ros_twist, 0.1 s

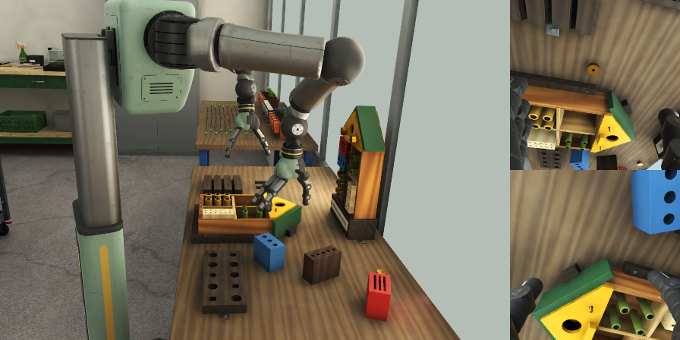R 400 -191 139, -2 0 -100, -100 -3 2, 108, tips 0 -64 145, 23 103 129, 0 62 147, -23 103 129. L 439 184 182, -7 -30 -95, 97 -23 0, 126, tips 0 75 145, 23 -74 147, 0 -74 147, -23 -74 147. Base. Camera -209 -1212 659, 41 85 -33, 90 -43 4

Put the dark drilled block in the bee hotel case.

right_twist: {linear: {x: 0.004, y: -0.223, z: 0.000}, angular: {x: -0.05, y: -0.08, z: 0.09}}
right_gripper: {position: 0.108}
right_thumb: {thumb_x: 0.000, thumb_y: 0.000, thumb_z: 0.000}
right_index: {index_x: 0.000, index_y: 0.000, index_z: 0.000}
right_middle: {middle_x: 0.000, middle_y: 0.000, middle_z: 0.000}
right_ring: {ring_x: 0.000, ring_y: 0.000, ring_z: 0.000}
left_twist: {linear: {x: -0.027, y: -0.010, z: -0.001}, angular: {x: -0.02, y: -0.06, z: -0.13}}
left_gripper: {position: 0.126}
left_thumb: {thumb_x: 0.000, thumb_y: 0.000, thumb_z: 0.000}
left_index: {index_x: 0.000, index_y: 0.000, index_z: 0.000}
left_middle: {middle_x: 0.000, middle_y: 0.000, middle_z: 0.000}
left_ring: {ring_x: 0.000, ring_y: 0.000, ring_z: 0.000}
cmd_vel: {linear: {x: 0.000, y: 0.000}, angular: {z: 0.00}}
